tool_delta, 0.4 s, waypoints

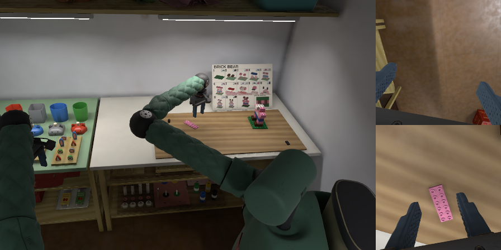R 114 941 1436, 1 100 1, -73 1 -68, 49. L -475 745 713, 0 100 0, -18 0 -98, 110. Base. Camera 1071, 3 58 81, 100 -6 0

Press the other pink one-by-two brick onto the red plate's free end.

R425622535498500472500 L500500500 B500500500
